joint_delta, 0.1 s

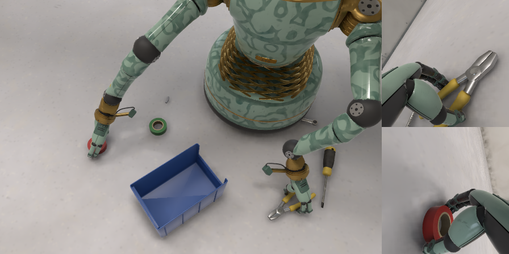R joints 67 29 -15 46 -39 28 18, 404 -462 14, 2 -38 -92, 100 9 -2, 64, tips 13 1 105, 18 78 105, 3 79 105. L joints 71 18 39 80 41 62 -27, 388 200 12, 1 -1 -100, -65 -76 0, 49, tips 13 -8 104, 18 -68 105, 4 -72 105. Torso joints 16. Camera 764 -18 944, -49 -15 -86, -32 95 1

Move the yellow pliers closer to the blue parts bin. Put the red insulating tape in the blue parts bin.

R499500500499499498501491t500505500i500495500m500495500 L499500500500500498500499t499501500i500499500m500505500
